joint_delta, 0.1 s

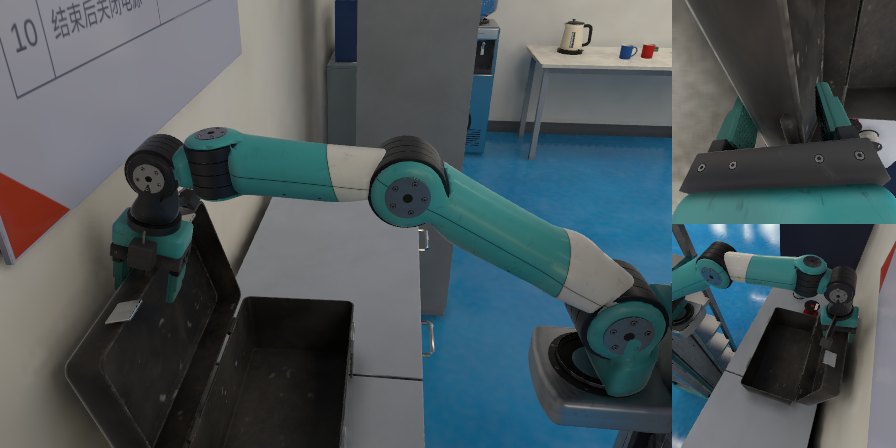R joints -3 51 43 1 72 90, 884 -68 293, 24 1 -97, -97 -3 -24, 62. Torso joints 873. Camera 541 558 768, 10 -86 -50, -99 -11 -1

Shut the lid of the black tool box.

R499445586499470502499
